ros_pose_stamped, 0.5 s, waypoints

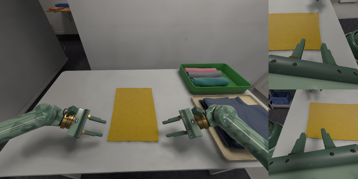R 398 -146 72, -2 87 -49, 97 14 22, 44. L 402 144 71, -1 -86 -51, -97 14 -21, 45. Base. Head 0 45. Camera 192 0 522, 71 0 -71, 0 -100 0
right_pose: {position: {x: 0.3982, y: -0.1462, z: 0.0717}, orientation: {x: -0.522, y: -0.689, z: -0.394, w: 0.312}}
right_gripper: {position: 0.0436}
left_pose: {position: {x: 0.4023, y: 0.1444, z: 0.0706}, orientation: {x: 0.529, y: -0.690, z: 0.388, w: 0.306}}
left_gripper: {position: 0.0447}
base: {forward: 0.0000, left: 0.0000, turn_left: 0.000}
head: {pan: -0.003, tilt: 0.784}

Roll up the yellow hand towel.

right_pose: {position: {x: 0.3999, y: -0.1407, z: 0.0672}, orientation: {x: -0.605, y: -0.610, z: -0.360, w: 0.364}}
left_pose: {position: {x: 0.4035, y: 0.1390, z: 0.0669}, orientation: {x: 0.605, y: -0.612, z: 0.364, w: 0.357}}
base: {forward: 0.0000, left: -0.0001, turn_left: 0.000}
head: {pan: -0.005, tilt: 0.783}
